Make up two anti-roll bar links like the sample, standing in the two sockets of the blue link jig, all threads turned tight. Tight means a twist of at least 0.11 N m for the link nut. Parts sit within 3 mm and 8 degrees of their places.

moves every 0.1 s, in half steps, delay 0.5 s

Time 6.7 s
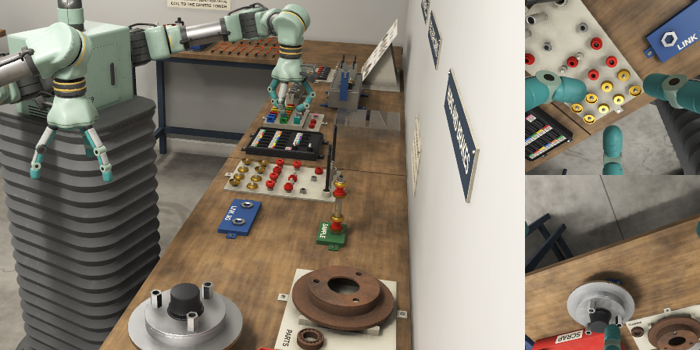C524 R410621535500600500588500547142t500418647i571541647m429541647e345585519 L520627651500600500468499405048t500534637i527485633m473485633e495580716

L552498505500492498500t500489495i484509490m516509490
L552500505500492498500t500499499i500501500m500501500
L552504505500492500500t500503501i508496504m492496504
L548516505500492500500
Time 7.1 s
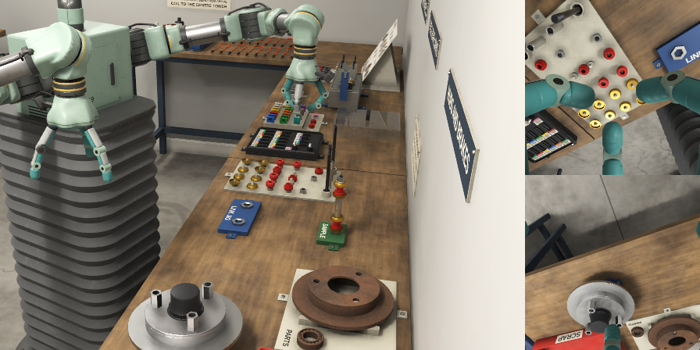C524 R410621535500600500588500547142t500418647i571541647m429541647e345585519 L530627652500600500473500404039t500531635i522487632m478487632e495579712

L542526504
L530536504500496498500
L520542503
L510546503
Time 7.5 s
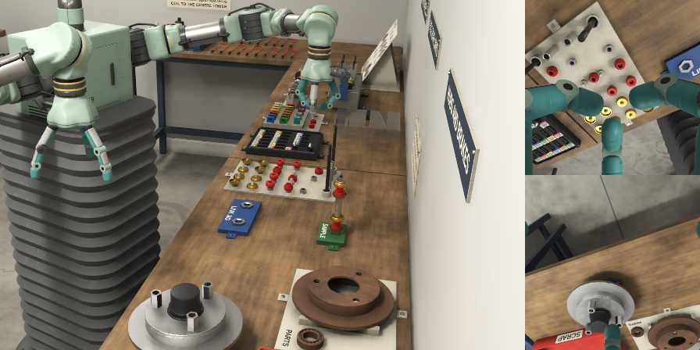C524 R410621535500600500588500547142t500418647i571541647m429541647e345585519 L540627652500600500477500403021t500523630i514492627m486492627e495578706

L504542502
L500528504
L498512504
hold
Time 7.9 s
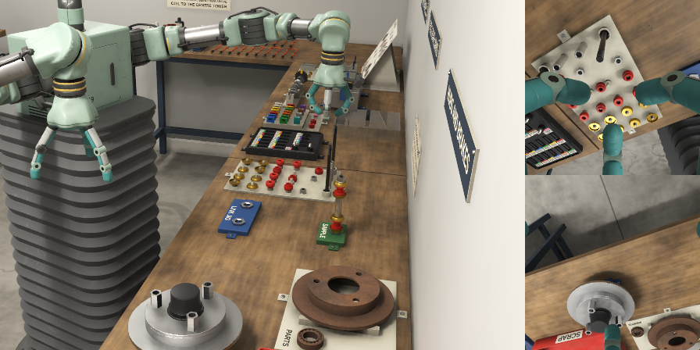C524 R410621534500600500588500547142t500418647i571541647m429541647e345585519 L548631652499600500481500402042t500529633i525486633m475486633e495581699

hold
hold
hold
R498496504 L496496504
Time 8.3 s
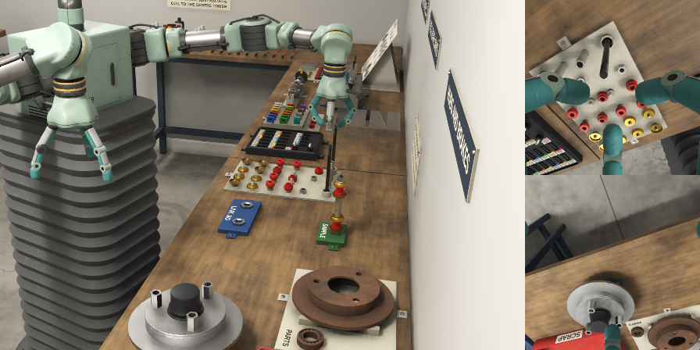C524 R410621535500600500588500547142t500418647i571541647m429541647e345585519 L549639652500600500482500402042t500529633i525486633m475486633e496585699

L494496504
R498494504
hold
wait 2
R498498502 L501514510t500495500i497502500m503502500
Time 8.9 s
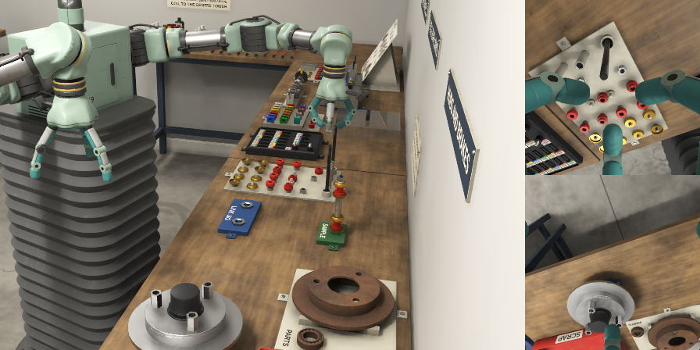C524 R410621535500600500588500547142t500418647i571541647m429541647e345585519 L549639652500600500482500402042t500529633i525486633m475486633e496585699

L507530518t500487500i489506500m511506500
L507548520
L505552516t500496497i493504496m507504496
L502556508t500501499i497501499m503501499
L500554506t500499500i498501500m502501500
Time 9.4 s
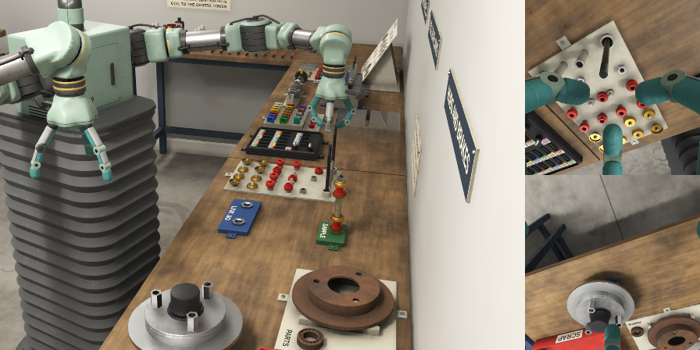C524 R410620535500600500588500547142t500418647i571541647m429541647e345585519 L549639652500600500482500402042t500529633i525486633m475486633e496585700

L498552502t500499502e500544494
L496544502498500500500t500499500i499501500m501501500
L496528502t500492495i488507492m512507492
Lt500499500i499500500m500501500
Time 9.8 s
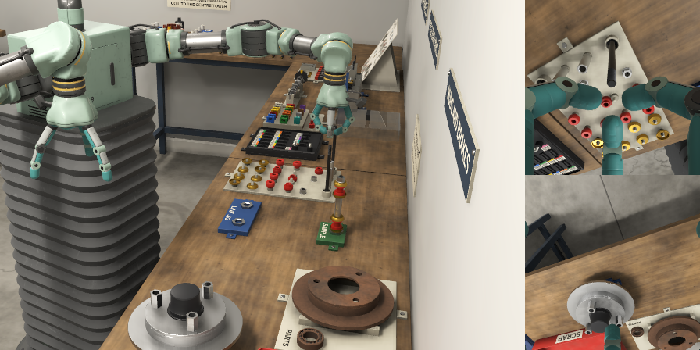C524 R410621535500600500588500547142t500418647i571541647m429541647e345585519 L550646655500600500482500402020t500517632i516491632m485491632e497589701

L498500502t500495498i494503497m506503497
Lt500502503i506497504m494497504
Lt500502502m496497503
Lt500501501i502500502m499499502
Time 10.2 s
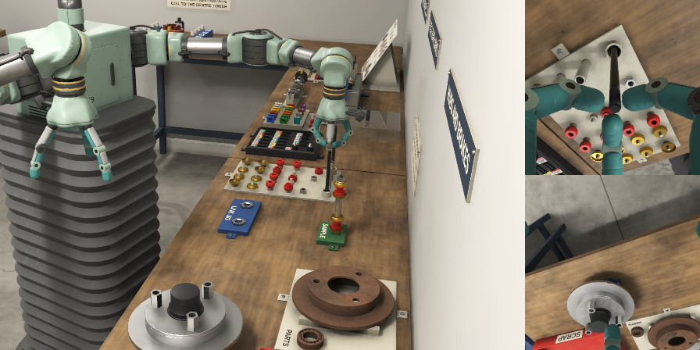C524 R410621535500600500588500547142t500418647i571541647m429541647e345585519 L551654655500600500482500402017t500517633i514492632m486492632e497596702

Lt500496498i494503497m506503497
Lt500493495i489506493m510506493
Lt500495501i496502501m503502501
Lt500500501i500500501m499500501
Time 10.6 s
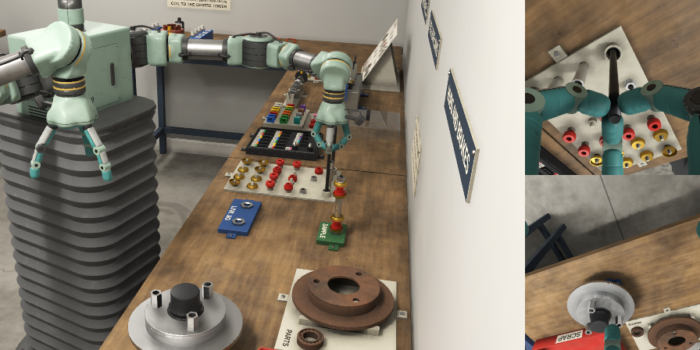C524 R409620535500600500588500547142t500418647i571541647m429541647e345585519 L551657655500600500482500402008t500514631i509494630m490494630e497597702

Lt500497499i497502498m504502498
Lt500494495i492505493m509505493
Li491505493m509505493
Lt500492495i491506493m509506493
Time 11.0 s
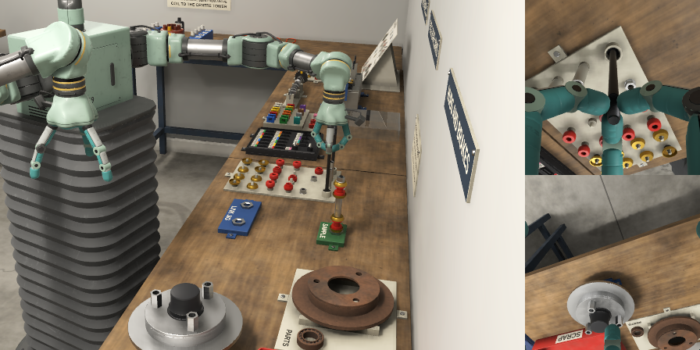C524 R410621535500600500588500547142t500418647i571541647m429541647e345585519 L551657655500600500482500402006t500512631i509495631m491495630e497597702

Lt500493496m509505494
hold
hold
L498484502
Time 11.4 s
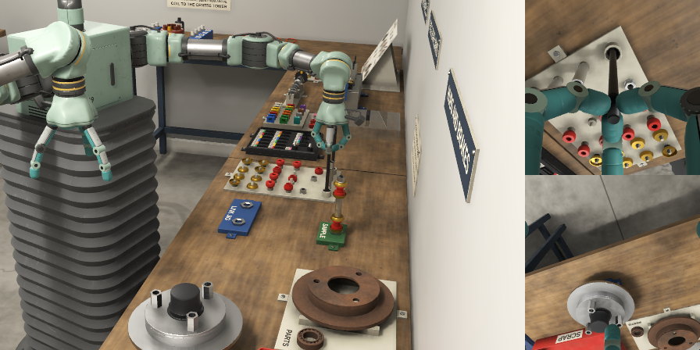C524 R409621535500600500588500547142t500418647i571541647m429541647e345585519 L550657655500600500482500402005t500512632i509495631m492495631e497597702

L498470502
L496454502
L488446497
L461444476
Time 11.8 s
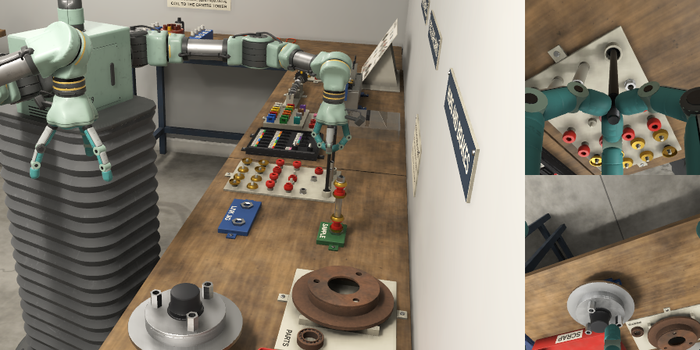C524 R410621535500600500588500547142t500418647i571541647m429541647e345585519 L551657655500600500482500402005t500511632i509495631m492495631e497597702

L431448450
L400464426
L384480416
L377494409
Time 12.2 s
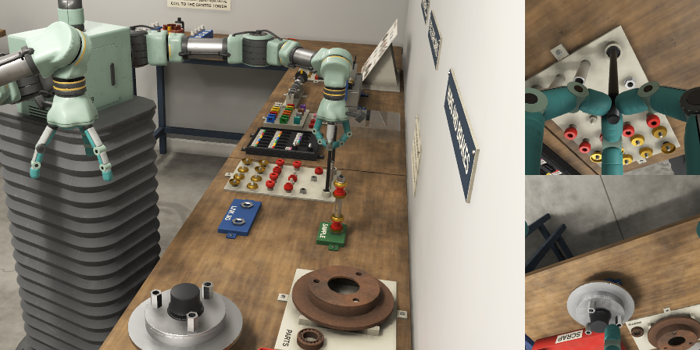C524 R410621535500600500588500547142t500418647i571541647m429541647e345585519 L551654655500600500482500402005t500511632i509495631m492495631e497595702

L377498407
L377498409e499518448
L377498409e498518434
L375498409
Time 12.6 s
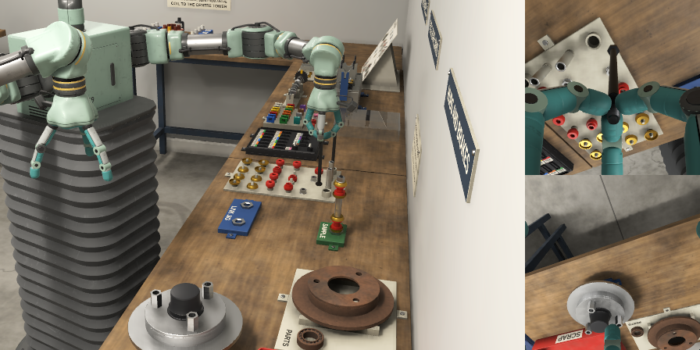C524 R410620535500600500588500547142t500418647i571541647m429541647e345585519 L541645648500600500482500402005t500511632i509495631m492495631e497590704

L377498409
L384502416
L398510424
L425520446
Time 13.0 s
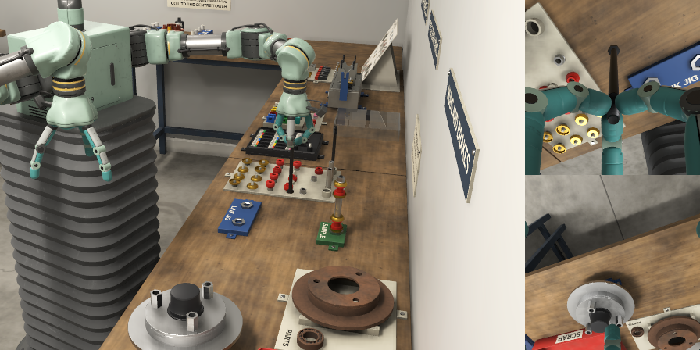C524 R409621535500600500588500547142t500418647i571541647m429541647e345585519 L520645632501600500482500402005t500511632i509495631m492495631e497591699

L454528467
L479522489
hold
hold
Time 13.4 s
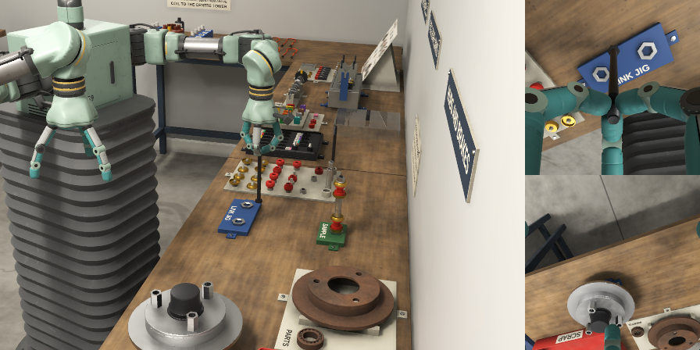C524 R409621535500600500588500547142t500418647i571541647m429541647e344584519 L499645615501600500482500402005t500511632i509495631m492495631e495593686

hold
hold
hold
hold
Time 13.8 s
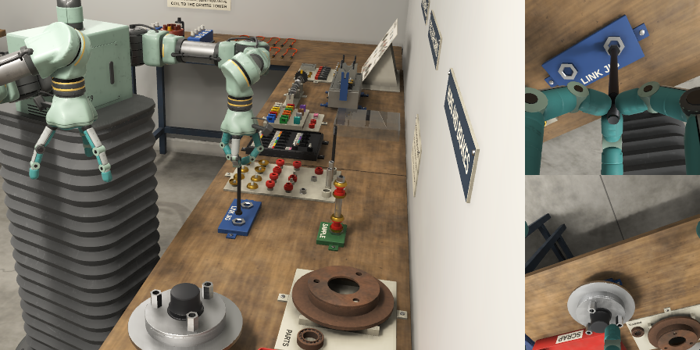C524 R409621534500600500588500547142t500418647i571541647m429541647e345584519 L488649608500600500482500402005t500511632i509495631m492495631e493597678

hold
L502496504
hold
hold
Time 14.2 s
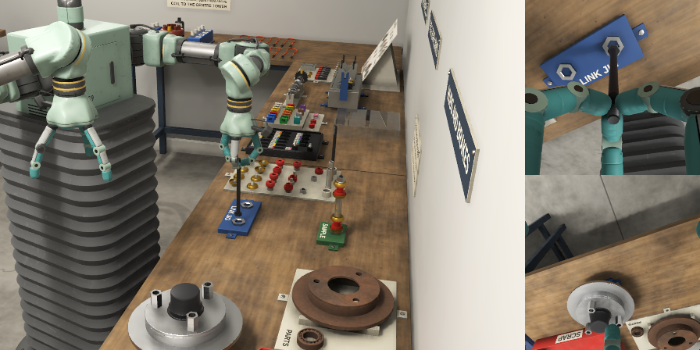C524 R409621535500600500588500547142t500418647i571541647m429541647e345584519 L488650608500600500482500402005t500511632i509495631m492495631e493597678

hold
L498504504
L498510504500502500500
L498516506
L498516506
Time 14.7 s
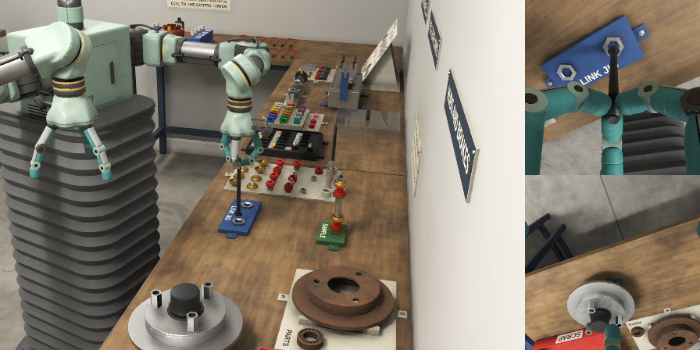C524 R409621535500600500588500547142t500418647i571541647m429541647e345584519 L488650608500600500482500402005t500511632i509495631m492495631e493597678

L498512506500502500500
hold
hold
hold
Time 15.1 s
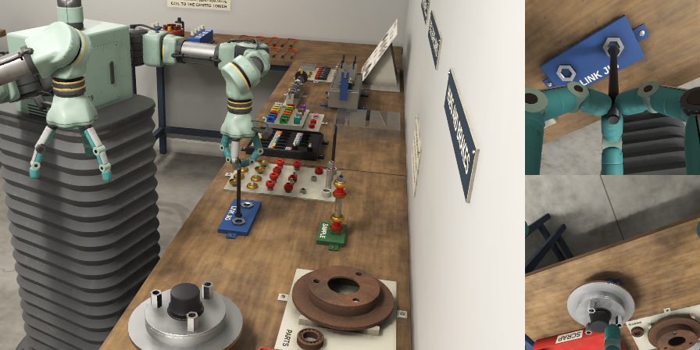C524 R409621535500600500588500547142t500418647i571541647m429541647e345584519 L488651608500600500481500402005t500511632i509495631m492495631e494597678

L500496502
L500498500
L500502500
L500506500
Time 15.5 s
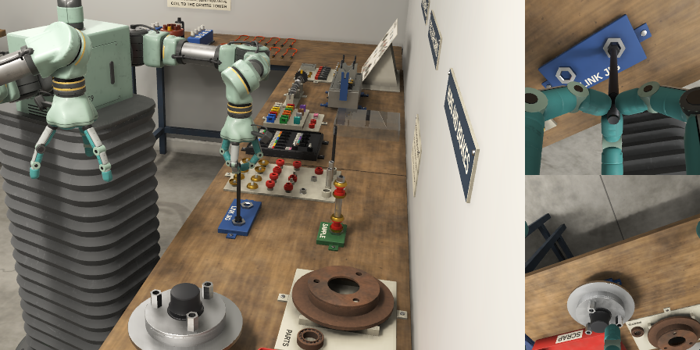C524 R409621535500600500588500547142t500418647i571541647m429541647e345584519 L488653608500600500480500402005t500511632i509495631m492495631e494599679

L500508502
L500508502
L498508504
hold
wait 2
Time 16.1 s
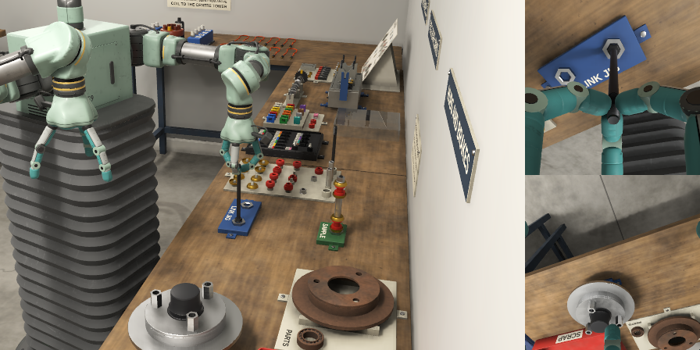C524 R409621535500600500588500547142t500418647i571541647m429541647e345584519 L488654608500600500480500402005t500511632i509495631m492495631e493600678

Lt500495497i493504495m507504495
L500498502t500498499i497501499m502502499
L500494502t500501500i501500500m499500500
L500488502t500502500i502499500m498499500
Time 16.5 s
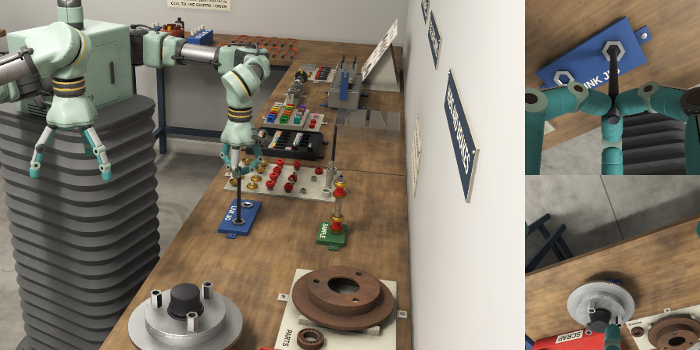C524 R409621535500600500588500547142t500418647i571541647m429541647e345584519 L488656608500600500480500402005t500511632i509495631m492495631e493601678

L500462504t500503500i503498500m497498500
L502432508t500504499i504498499m497498499
L519404527t500512500i510494500m489494500
L537398554500498500500t500514502i513493501m487493501
L563422586m489494501
L580456609t500505500e515474595
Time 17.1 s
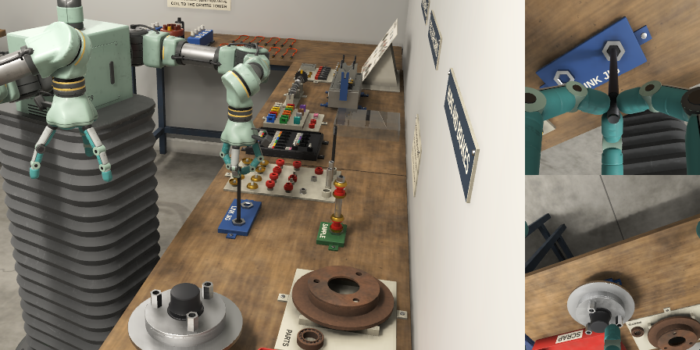C524 R409621535500600500588500547142t500418647i571541647m429541647e345584519 L488655607500600500480500402008t500513632i510494632m491494632e493600678

L592486621t500501499e512492607
L595496625500498500500i501499500m498499500e508500605
L593496623e503498596
L593494623
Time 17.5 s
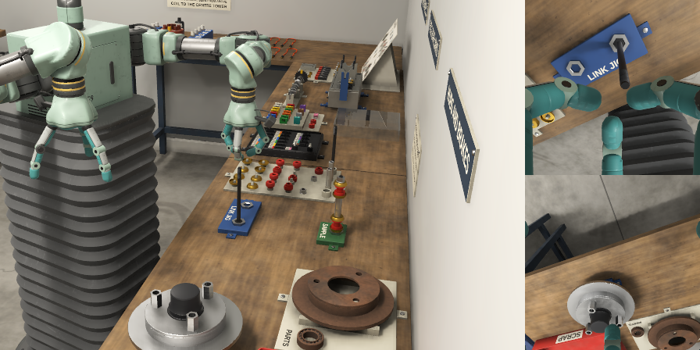C524 R409621534500600500588500547142t500418647i571541647m429541647e345584519 L491642611500600500480500402029t500524632i519489632m482489632e494591681

L591494623
L593498625
L593496623
L593498623500498500500
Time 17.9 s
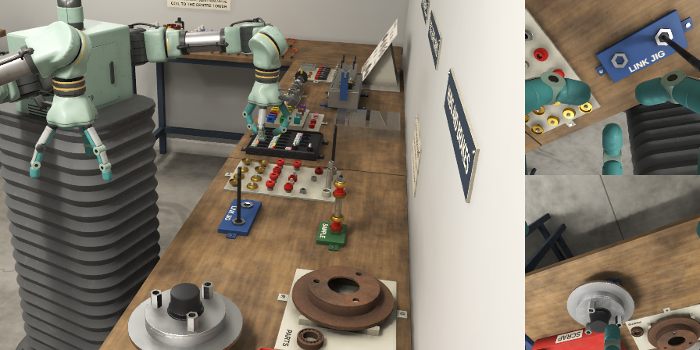C524 R410621535500600500588500547142t500418647i571541647m429541647e345584519 L506637630500600500481500402041t500529633i525486633m476486632e497587700

L593496623
L593496623
L594494621
L592498619502498498500
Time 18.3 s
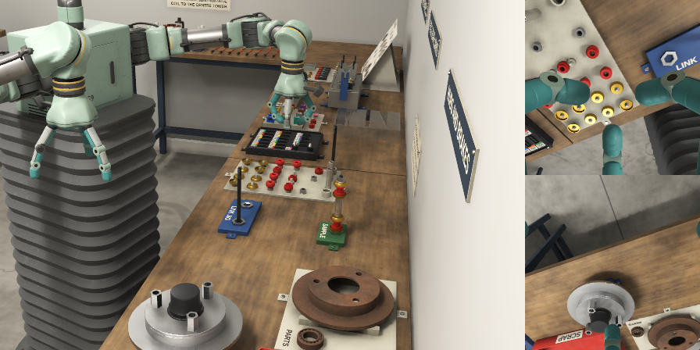C524 R409621535500600500588500547142t500418647i571541647m429541647e344584519 L523636651500600500482500402042t500529632i525486633m475486632e496586716

L582514611
L571528596
L547544565
L524544535
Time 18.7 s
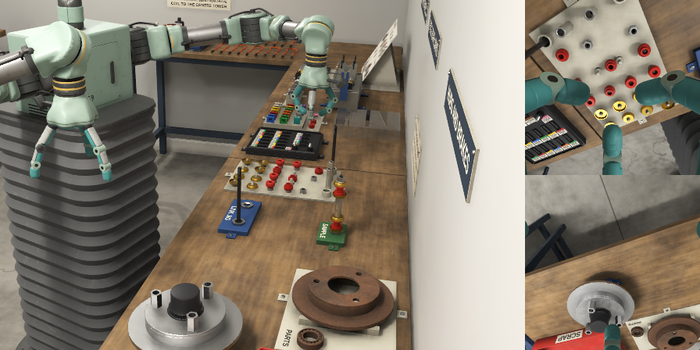C524 R410621535500600500588500547142t500418647i571541647m429541647e344584519 L540636672499600499483499402042t500529632i525486633m475486632e494584726

L505532512
hold
L496500500
hold
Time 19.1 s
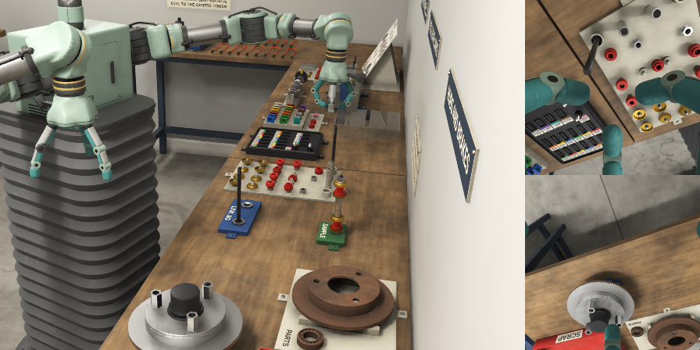C524 R410620535500600500588500547142t500418647i571541647m429541647e344584519 L556638692499600500484500401042t500529632i525486633m475486632e494585726

hold
hold
hold
L496498500
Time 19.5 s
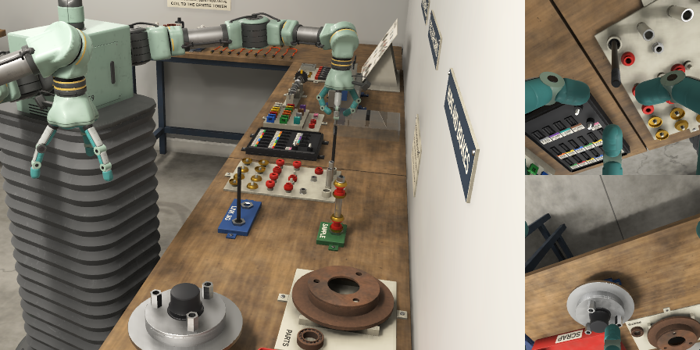C524 R410621535500600500588500547142t500418647i571541647m429541647e344584519 L559645696499600500484500401042t500529632i525486633m475486632e494588725

L494498498
hold
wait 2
L498514500t500495500i496502500m503502500
L498530500t500487500i490506500m510506500
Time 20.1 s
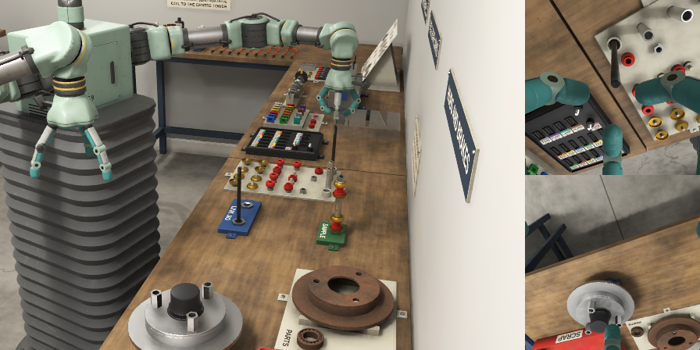C524 R410620535500600500588500547142t500418647i571541647m429541647e344584519 L559645696500600500484500401042t500529632i525486633m475486632e494588725

L496546500i490506500
L496550502t500501500i499501500m501500500
L496548502t500500498i496502497m504502497
L496542502t500499500i497502500m504502500
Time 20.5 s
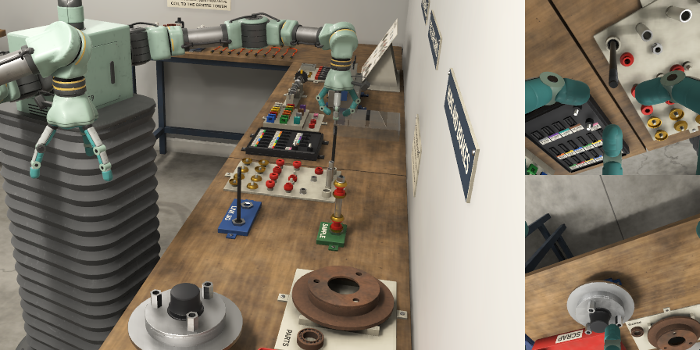C524 R410620535500600500588500547142t500418647i571541647m429541647e344584519 L559645696500600500484500401042t500529632i525486633m475486632e494588725

L496526502m503502501
Lt500497501i498501501m502501501
Lt500498499i496502498m503502498
Lt500499500i499500500m501501500
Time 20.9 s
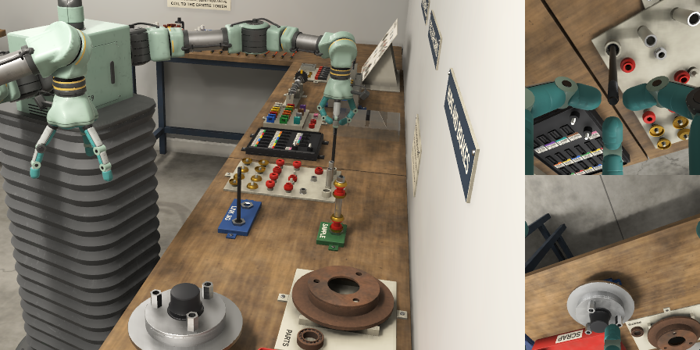C524 R410621535500600500588500547142t500418647i571541647m429541647e344584519 L559653696500600500484500401025t500520633i517490633m482489632e495592726

Lt500498499i496502498m504502498
L498498500t500497501i498501501m502501501
Lt500496501i497502501m503502501
Lt500496500i497502501m503502501
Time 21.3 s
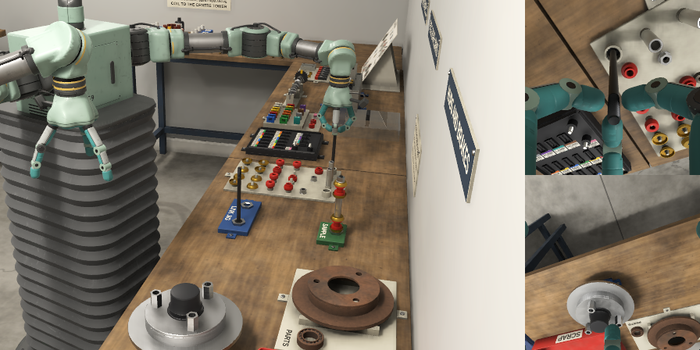C524 R410620535500600500588500547142t500418647i571541647m429541647e344584519 L559657696500600500484500401017t500517633i514492632m486492632e495595726

Lt500495500i496502501m504502501
Lt500500499i499500499m501500499
Lt500497497i496503496m504503496
Lt500494495i492505492m508505493
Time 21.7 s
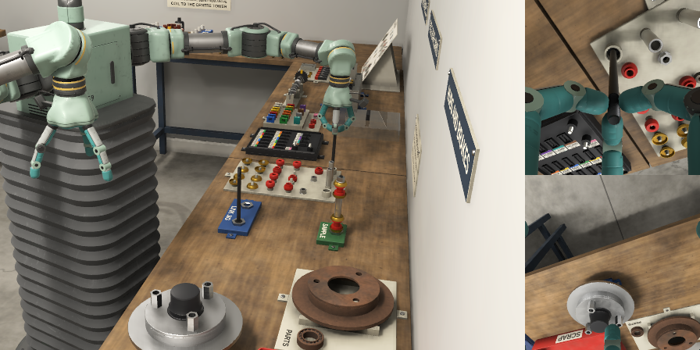C524 R410620535500600500588500547142t500418647i571541647m429541647e344584519 L559657696500600500484500401010t500514632i511494632m489493632e495595726

Lt500492495i490506492m510506492
hold
hold
hold
hold
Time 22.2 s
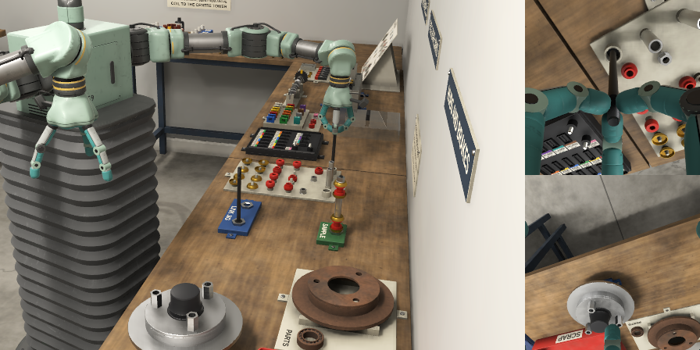C524 R410620535500600500588500547142t500418647i571541647m429541647e344584519 L559657696500600500484500401007t500512633i509495633m490494632e495595726

L496494502
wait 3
L496484502
L496470502
L494454500
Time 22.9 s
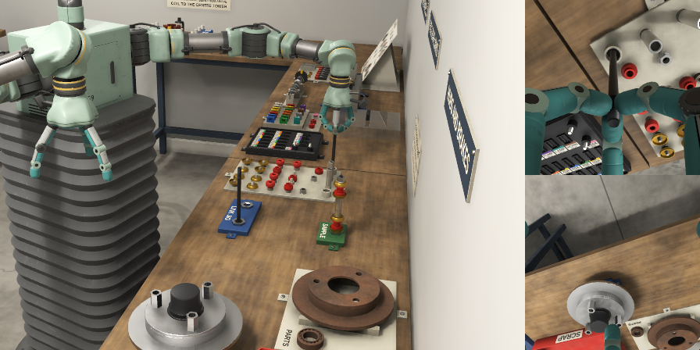C524 R410620535500600500588500547142t500418647i571541647m429541647e344584519 L559658696500600500484500401005t500511632i508495631m491495632e495595726

L488446493
L466444470
L439448443e491484520
L410466415
